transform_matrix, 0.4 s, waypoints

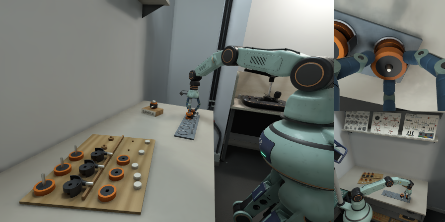R 451 -505 62, -1 1 -100, -20 -98 -1, 44, tips 0 -31 146, 26 14 146, -26 15 146. Base. Camera 340 711 391, 23 -93 -29, -96 -26 9
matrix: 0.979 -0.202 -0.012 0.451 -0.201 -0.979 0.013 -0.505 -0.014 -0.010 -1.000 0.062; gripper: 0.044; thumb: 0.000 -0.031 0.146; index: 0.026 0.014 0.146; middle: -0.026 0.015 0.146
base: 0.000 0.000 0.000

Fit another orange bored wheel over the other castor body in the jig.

matrix: 0.979 -0.201 -0.011 0.451 -0.201 -0.979 0.013 -0.505 -0.013 -0.011 -1.000 0.063; gripper: 0.052; thumb: 0.000 -0.036 0.146; index: 0.029 0.017 0.146; middle: -0.031 0.017 0.146
